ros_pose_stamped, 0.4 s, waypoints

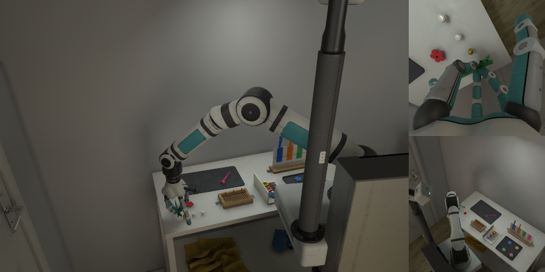R 351 565 856, 0 -1 -100, -17 99 -1, 7, tips 0 -11 147, 95 -31 142, 7 10 147, -7 10 147, -97 -32 142. Base. Camera -689 488 1733, 89 -4 -46, -7 -100 -4
pose: {position: {x: 0.3512, y: 0.5651, z: 0.8565}, orientation: {x: 0.085, y: -0.996, z: 0.007, w: 0.002}}
gripper: {position: 0.0068}
thumb: {thumb_x: 0.0000, thumb_y: -0.0106, thumb_z: 0.1472}
index: {index_x: 0.0947, index_y: -0.0306, index_z: 0.1424}
middle: {middle_x: 0.0069, middle_y: 0.0096, middle_z: 0.1469}
ring: {ring_x: -0.0069, ring_y: 0.0096, ring_z: 0.1471}
little: {little_x: -0.0974, little_y: -0.0318, little_z: 0.1416}
base: {forward: 0.0000, left: 0.0000, turn_left: 0.000}

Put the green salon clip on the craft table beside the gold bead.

pose: {position: {x: 0.2886, y: 0.5781, z: 0.8188}, orientation: {x: 0.094, y: -0.996, z: 0.002, w: 0.001}}
gripper: {position: 0.0000}
thumb: {thumb_x: 0.0000, thumb_y: -0.0040, thumb_z: 0.1438}
index: {index_x: 0.0944, index_y: -0.0304, index_z: 0.1426}
middle: {middle_x: 0.0031, middle_y: 0.0050, middle_z: 0.1440}
ring: {ring_x: -0.0035, ring_y: 0.0055, ring_z: 0.1443}
little: {little_x: -0.1020, little_y: -0.0334, little_z: 0.1379}
